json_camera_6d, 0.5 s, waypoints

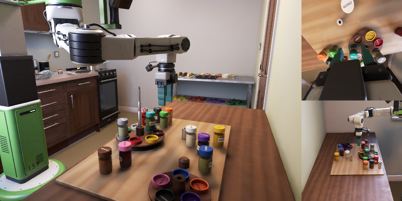R 62 1 839, 1 97 24, -49 22 -84, 56. Base. Camera 386, -1 -97 -24
{"arm": {"position": [0.062, 0.001, 0.839], "rotation": [0.872, 0.115, -0.476, -0.490, 0.215, -0.845], "gripper": 0.056}, "base": [0.000, 0.000, 0.000]}

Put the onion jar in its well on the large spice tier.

{"arm": {"position": [0.152, 0.048, 0.790], "rotation": [0.870, 0.110, -0.481, -0.493, 0.213, -0.844], "gripper": 0.056}, "base": [0.000, 0.000, 0.000]}
